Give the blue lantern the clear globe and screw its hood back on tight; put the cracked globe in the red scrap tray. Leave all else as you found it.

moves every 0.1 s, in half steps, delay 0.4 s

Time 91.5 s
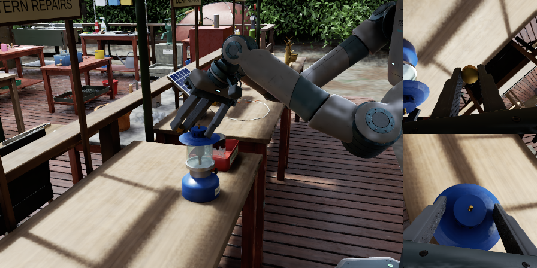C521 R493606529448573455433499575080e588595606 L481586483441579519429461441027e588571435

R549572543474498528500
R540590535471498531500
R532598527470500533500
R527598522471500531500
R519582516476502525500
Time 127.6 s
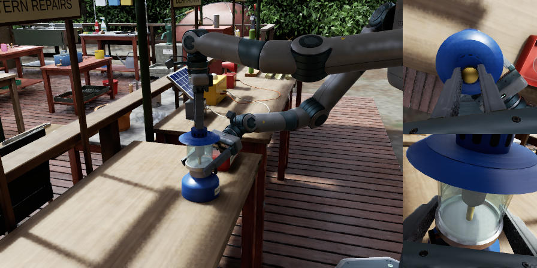C521 R489635525430534437433500574097e611616609 L495601531500600500496500600027e568540488

L505498496500642500500
L503498497499644498500
L503498497499644498500
L503498497499642498500
L503498497500630500500
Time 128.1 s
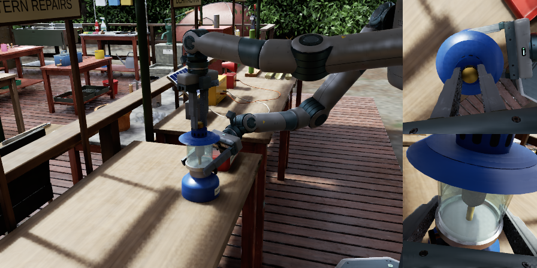C521 R489635525430534437433500574097e611616609 L495602531500600500590500544027e568539486

L503498497500612500500
L505498497500598500500
L503498497500590500500
L504498499500588500500
L506498500500588500500
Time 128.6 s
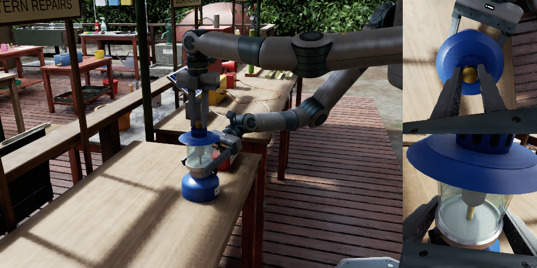C521 R489635525430534437433500574097e611616609 L495602531500600500590500457027e568538486

L506498500498588501500
L506498498498588501500
L506498498500588500500
L506498498500588500500
L503498497500570500500
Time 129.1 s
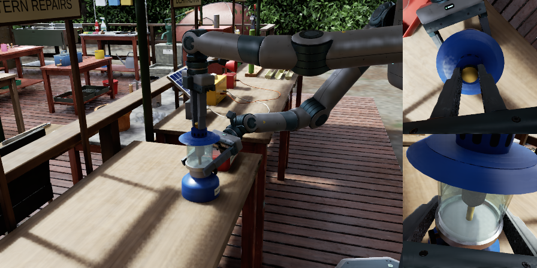C521 R489635525430534438434500575097e611616608 L494602530500600500546500411027e568537486

L503498497500542500500
hold
hold
hold
R502496501500498500517 L504498499498502501521
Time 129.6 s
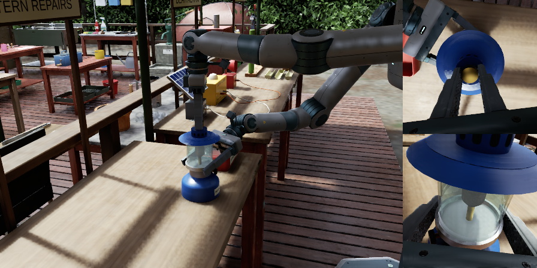C521 R489635525429534438434500575097e611616608 L495602530500600500490500401027e568536486

hold
R504498499
L504496499500502500500
L506496498500502500519
R512494507 L506486498
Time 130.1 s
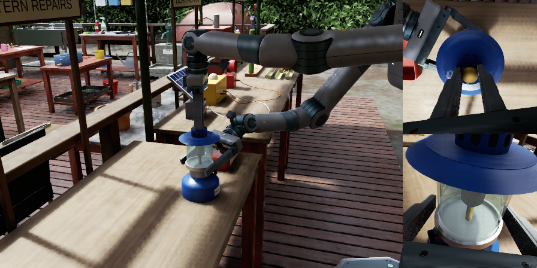C521 R488635526429534438434500575114e611616608 L494602530500600500485500401041e568536486

R526486520500500500508 L506468498500500500529
R545478537 L508450492504500505500e498488471
R562468554 L517436479509500510500e500496423
R575462563500498500504 L525438464515500517510
R580456565503498497500 L532450450520500521500
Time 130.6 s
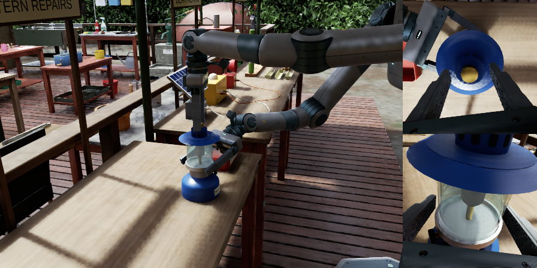C521 R489635526430534437434500575115e611616609 L495601530500600500484500401081e568535486

R580450565507498494500 L538466440524500527509
R576440564513500486500 L542474435526500528500
R568430560519500478500 L546476432529500530509
R560424552526500472500 L546476432529500530500
R551424544527500470500 L544476434527500530504
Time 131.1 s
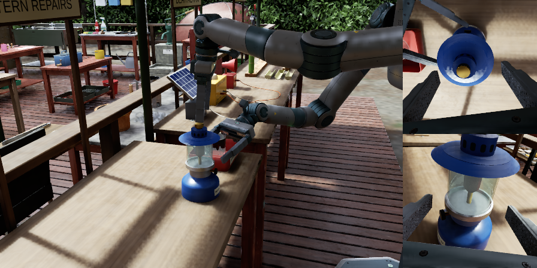C521 R503628538430536438433500574126e622621620 L498590525490599508484506402115e569535468

R540436535526500472500 L539478444523500525500
R530450527521500478500 L532482456518500520500
R519470518513500486500
R509484510 L510494491
hold
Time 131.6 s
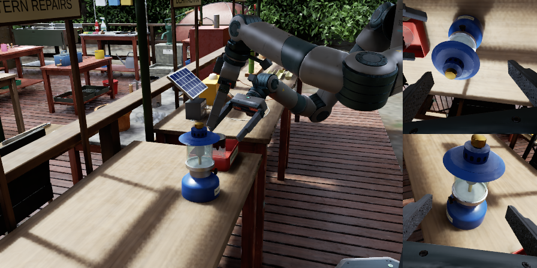C521 R516614550438555445433500575126e621617630 L507585510468591526481521404128e581543432

hold
hold
hold
hold
hold
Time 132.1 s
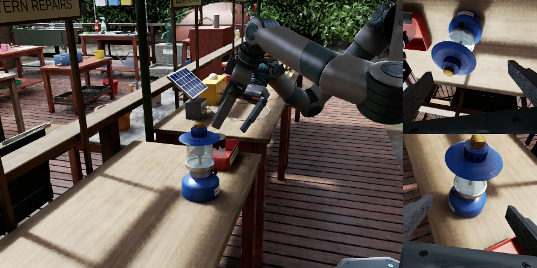C521 R519609553442564449434500575126e613612632 L510583506462587532479526406128e588547421

R502498501 L501498502
hold
hold
hold
hold
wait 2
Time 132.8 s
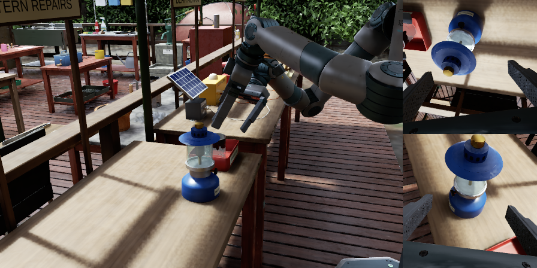C521 R519609552443564449433500575126e613612632 L509583506462587532479526406128e588547421

hold
hold
hold
hold
hold
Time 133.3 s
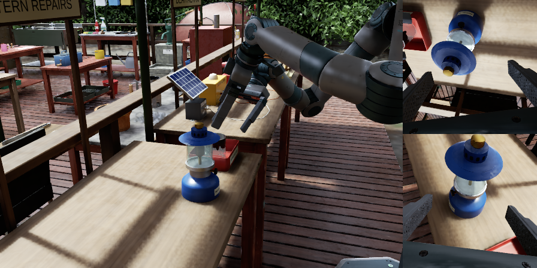C521 R519609553443564449433500575126e613612632 L509583506462587532479526406128e588547421

hold
hold
hold
hold
hold
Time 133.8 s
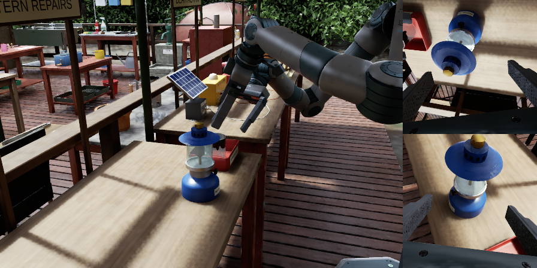C521 R519609553443564449433500575126e613612632 L509583506462587532479526406128e588547421

done
